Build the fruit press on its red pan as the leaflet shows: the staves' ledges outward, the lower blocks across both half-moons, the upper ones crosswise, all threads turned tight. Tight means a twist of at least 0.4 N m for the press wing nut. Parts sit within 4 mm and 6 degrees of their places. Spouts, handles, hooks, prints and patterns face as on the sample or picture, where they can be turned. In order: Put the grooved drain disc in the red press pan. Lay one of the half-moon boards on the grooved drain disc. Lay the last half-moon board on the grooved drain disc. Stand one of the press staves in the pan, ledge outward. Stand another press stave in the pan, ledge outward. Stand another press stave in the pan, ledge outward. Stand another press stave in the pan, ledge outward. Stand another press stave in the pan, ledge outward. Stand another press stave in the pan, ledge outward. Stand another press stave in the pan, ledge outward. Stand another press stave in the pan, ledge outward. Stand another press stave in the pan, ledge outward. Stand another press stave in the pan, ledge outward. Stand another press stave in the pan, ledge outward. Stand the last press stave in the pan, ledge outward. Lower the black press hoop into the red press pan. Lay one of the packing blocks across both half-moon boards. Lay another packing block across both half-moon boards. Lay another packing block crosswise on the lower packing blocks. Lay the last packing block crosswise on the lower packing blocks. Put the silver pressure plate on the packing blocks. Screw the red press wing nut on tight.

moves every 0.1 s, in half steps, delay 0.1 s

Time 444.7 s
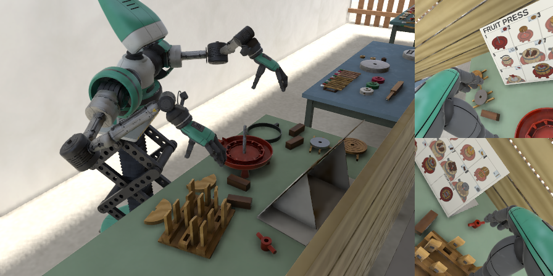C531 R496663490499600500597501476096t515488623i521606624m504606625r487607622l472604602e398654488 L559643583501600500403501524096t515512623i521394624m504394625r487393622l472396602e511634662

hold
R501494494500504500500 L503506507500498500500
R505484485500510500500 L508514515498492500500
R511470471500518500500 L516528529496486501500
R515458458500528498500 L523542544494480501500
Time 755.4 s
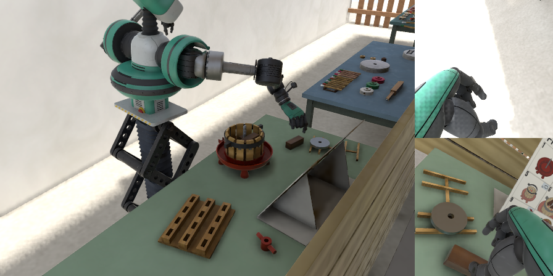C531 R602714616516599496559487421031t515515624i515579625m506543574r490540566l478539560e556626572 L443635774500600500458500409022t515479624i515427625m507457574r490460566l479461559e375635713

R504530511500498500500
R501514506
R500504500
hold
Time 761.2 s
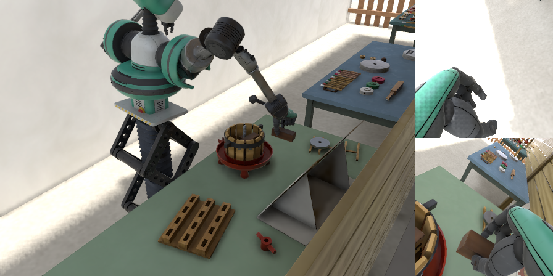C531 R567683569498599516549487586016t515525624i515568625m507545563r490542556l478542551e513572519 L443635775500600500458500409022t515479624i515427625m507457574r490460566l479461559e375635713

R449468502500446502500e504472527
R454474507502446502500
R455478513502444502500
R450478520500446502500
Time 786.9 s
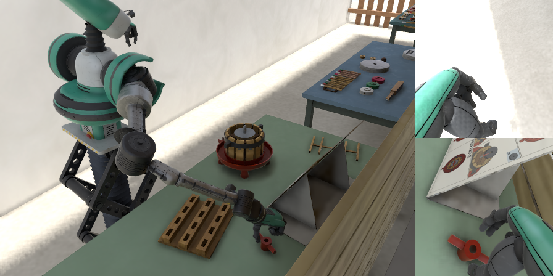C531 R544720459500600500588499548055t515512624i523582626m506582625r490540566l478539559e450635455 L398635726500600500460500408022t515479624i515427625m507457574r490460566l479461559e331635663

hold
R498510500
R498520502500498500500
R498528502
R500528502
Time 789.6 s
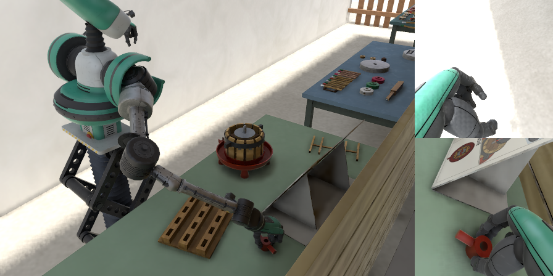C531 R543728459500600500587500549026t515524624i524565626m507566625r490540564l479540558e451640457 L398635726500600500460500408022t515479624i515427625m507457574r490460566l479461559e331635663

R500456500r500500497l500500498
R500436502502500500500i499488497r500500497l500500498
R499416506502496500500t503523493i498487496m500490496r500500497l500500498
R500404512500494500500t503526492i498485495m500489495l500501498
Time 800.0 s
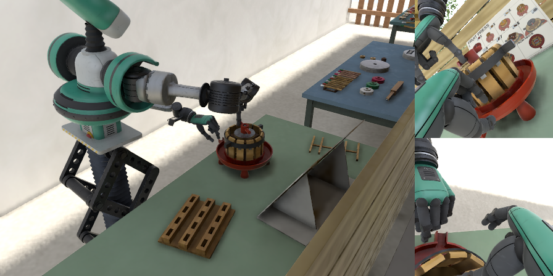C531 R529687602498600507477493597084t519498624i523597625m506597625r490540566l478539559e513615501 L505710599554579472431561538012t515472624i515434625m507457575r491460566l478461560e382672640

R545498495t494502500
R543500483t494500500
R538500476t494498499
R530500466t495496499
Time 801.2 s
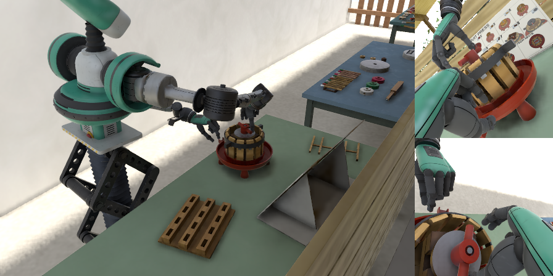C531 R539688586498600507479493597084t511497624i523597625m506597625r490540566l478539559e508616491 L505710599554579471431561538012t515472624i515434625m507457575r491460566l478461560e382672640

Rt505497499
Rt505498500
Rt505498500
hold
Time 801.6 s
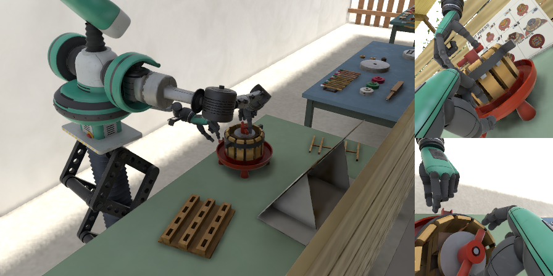C531 R537688585498600507479493597087t513495624i523597625m506597625r490540566l478539559e508616490 L505710599554579472431561538012t515472624i515434625m507457575r491460566l478461560e382672640

Rt504500500
hold
R496500497500500500500t504501501 L502500500
R489500494500498500500 L509508497
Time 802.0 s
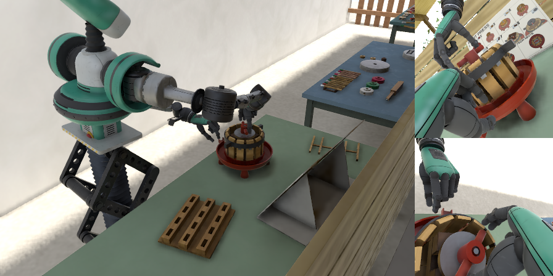C531 R537688585498600507479493597086t515495624i523597625m506597625r490540566l478539559e508616489 L505710599554579472431561538012t515472624i515434625m507457575r491460566l478461560e382672640

R479500491500494500500 L515518494
R464502494500492500500t503501500 L516522490
R453502501500490500500t503501500 L516522490
R452500510500488500500 L514522490
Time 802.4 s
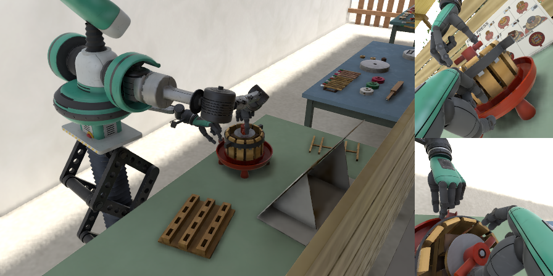C531 R533688584498600507475493597085t515496625i523597625m506597625r490540566l478539559e507616488 L508713599554579471431561538012t515472624i515434625m507457575r491460566l478461560e385673636

R456498521500488500500 L513518496500500500500
R462500532500488500500e513494520 L507510497
R471500540500488500500t502503500
R482498546500488500500t501503501
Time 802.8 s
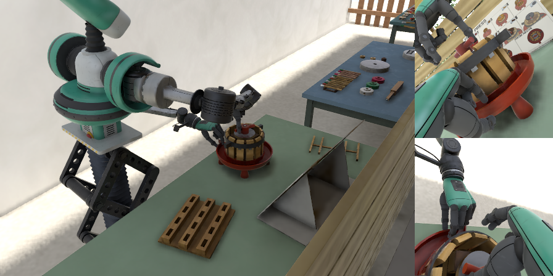C531 R524688589497600506465493594087t517495624i523597625m506597625r490540566l478539559e509615491 L510717597554579471431561538012t515472624i515434625m507457575r491460566l478461560e388675632

R495498546500490502500t500504501
R507498544502490500500t500505501
R518500539502488500500t499506501
R527500531500488500500t498506501
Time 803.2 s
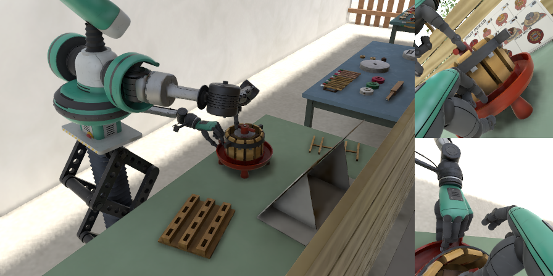C531 R523688596496600506459493591087t518495624i523597625m506597625r490540566l478539559e512616498 L510717597554579471431561538012t515472624i515434625m507457575r491460566l478461560e388675632

R535498522500488500500t496505500
R541500509500488500500t495504500
R543502497500488498500
R541500486500488498500t494499500
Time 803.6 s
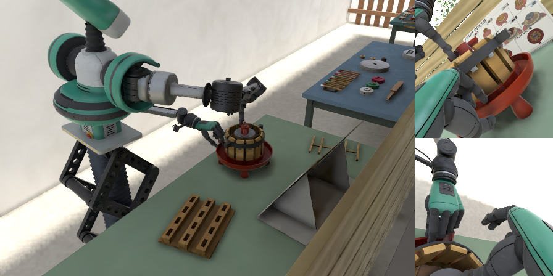C531 R530688601495600506451493587080t518502625i523597625m506597625r490540566l478539559e514617507 L510717597554579471431561538012t515472624i515434625m507457575r491460566l478461560e388675632

R536500476500488500500
R528500464500488500500t495496499
R519502457500488500500t496494499
R510502451500488500500t498493499
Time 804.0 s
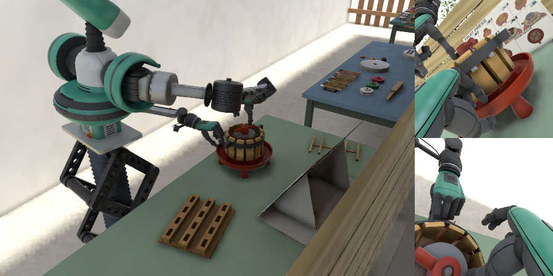C531 R537688596495600506443493582078t513503625i523597625m506597625r490540566l478539559e514618507 L510717597554579471431561538012t515472624i515434625m507457575r491460566l478461560e388675632

R498500449500488500500t500492499
R484500451500488500500t501492499e493490470
R475500457500488500500t503493499
R473500467498490500500t505493499
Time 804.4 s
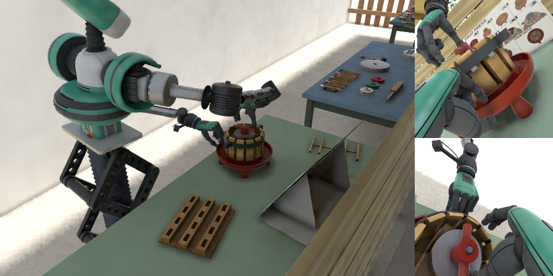C531 R536689586495600506436492577082t508500624i523597625m506597625r490540566l478539559e512617501 L510717597554579471431561538012t515472624i515434625m507457575r491460566l478461560e388675632

R476500476498494500500t509493499
R486496486t513492499
R493488491t517493500
R499478496t516496500
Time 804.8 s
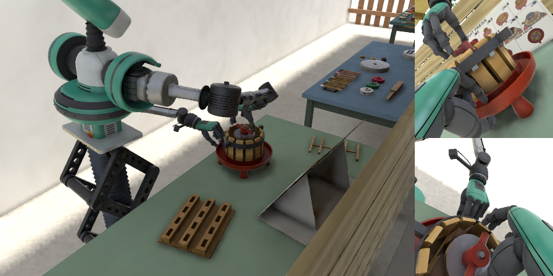C531 R533688583495600505433493573086t509495623i523597625m506597625r490540566l478539559e512617498 L510717597554579471431561538012t515472624i515434625m507457575r491460566l478461560e388675632

R498474498t512499500
R498478500
R500482502t502503501
Rt495504501
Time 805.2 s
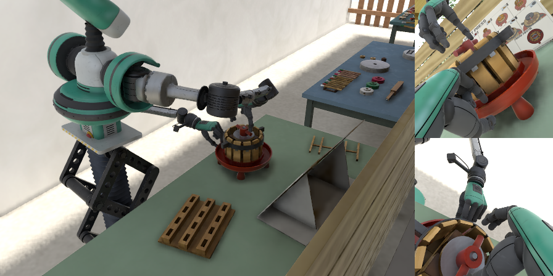C531 R533684582495600505433493574089t522492623i523597625m506597625r490540566l478539559e511616497 L510717597554579471431561538012t515472624i515434625m507457575r491460566l478461560e388675632

Rt493504501
hold
hold
R500498498500492500500t499505500i500495500m500496500 Lt500496500i500503500
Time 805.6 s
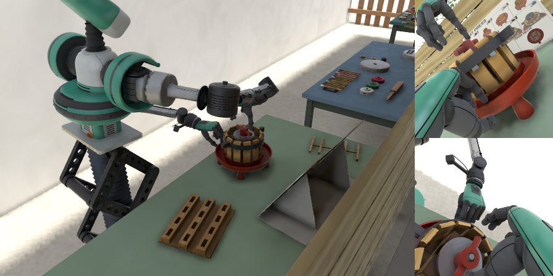C531 R533683582495600505433493574085t516497624i523597625m506597625r490540566l478539559e511616497 L510717597554579471431561538012t515472624i515434625m507457575r491460566l478461560e388675632

R501500496498484500500t499506500i500494500m500495500 Lt500495500i500504500
R503502492496472497500t499506500i500494500m500495500 Lt500495500i500505500
R506502491495464495500t500506500i500495500m500495500 Lt500496500i500505500
R506502489495456493500m500498500 Lt500496500i500505500
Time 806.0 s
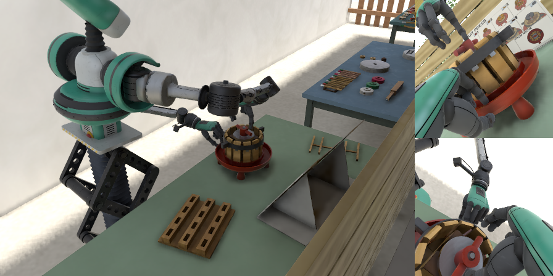C531 R533683581495600503423495564073t515503624i523590625m506592625r490540566l478539559e513616501 L510717597554579471431561538005t515468624i516438625m507457575r491460566l478461560e388675632

R504504487495454493500t501520499i500490500m500491499r500501498l501500499 Lt500496500i501505500
R504512487495458493500t500503500i500498500m500498500r499500500l501500501 Lt500496500i501505500
R504522490497466495500t499497500i500501500r500500501l500500501e507500530 Lt500496500i501505500
R501532494498484498500t499491500e505502519 Lt500496500i500505500
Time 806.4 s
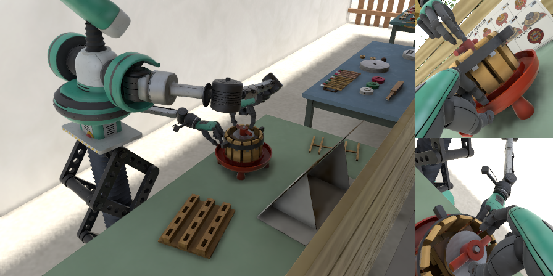C531 R535685578500600499407500538056t516514624i523584625m506586625r490540565l479539559e515617508 L510717597554579471431561538000t515463624i516443626m507457575r491460566l478461560e388675632

R500534498498504498500 Lt500496500i500501500
R498522500500524500500 Lt500493498i501510497m500500499r500500499
R498508500500536500500 Lt502476489i505527487m500500497r499500497l501500498
R498500500500546500500 Lt505463478i509540474
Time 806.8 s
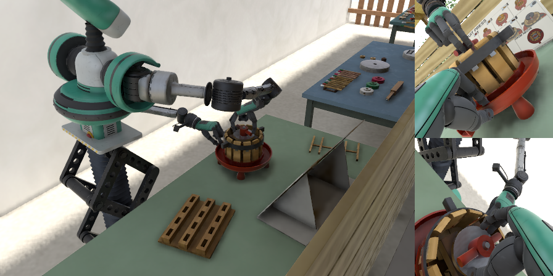C531 R535691578500600499410501544065t515507624i523587625m506588625r490540566l478539560e514617505 L510717597554579471431561538000t515460624i516445626m507457574r491460566l478461559e388675632

R498498502500550500500 Lt506459474i510543469m500500497r500500497l501500497
R498498502502554500500m500499500 Lt506460474i510543469m500500497r500500497
R500498502502554500500 Lm500500497l501500497
R500498502500554500500t503501500 Lt506461475m500500497r500500497
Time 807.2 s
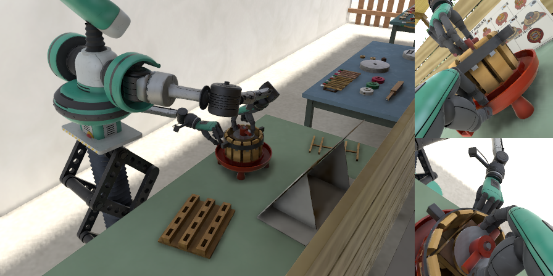C531 R534691578500600498431501572067t512506624i523587625m508588625r490540566l478539560e511617496 L510717597553580471430561538000t515457623i516446626m507457570r490460562l479461556e388675632

R499498504500554500500t505501501m498498500 Li510544468m500500497l500500498
R499498504500556500500t506501501m497498500 Lm500500497r500499497l500500498
R500498502502556500500t508502501
R502498502502556498500t510503501m496498500 Lm500500497r500499498l500499498
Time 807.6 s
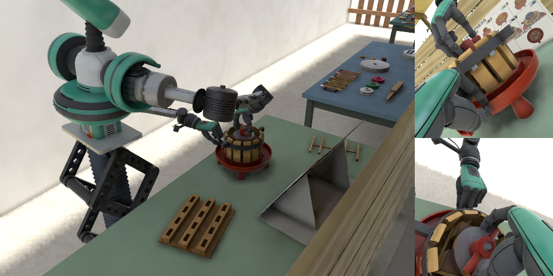C531 R534691578499600498461502592068t508504624i523587625m510588625r490540566l478539560e507616489 L510717597554580471430561538000t515457623i516446626m507456566r490459559l479461553e388675632

R502498502500558498500t511503501m495498500
R504498503500560500500t510509501i500496500m495495499r500500498l501500499 Lm500499498r500499498
R504498503500560500500t511517501i499492500m495491499r500500497l501500497
R506498501500556500500t514522501i499490500m494489499 Lt507462476m500499499r499499499l500499499
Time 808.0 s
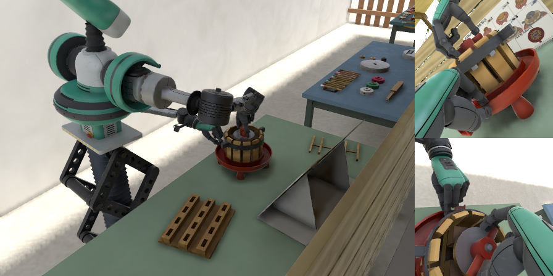C531 R533691579499600498496502600066t500505622i524585625m513588625r490540565l479539559e504616483 L511717598554579472430561538000t514457623i516446626m507456564r490458557l479460552e388675632

R506498501502550498500t516518501i499495500m493491499r500500497l501500497
R508498501502542498500t519513502i500502500m492493499r500500497l501500497
R510496502500534498500t521508503i500506500m491495500
Rt523505504i500507500m491496500r500500497l500500498
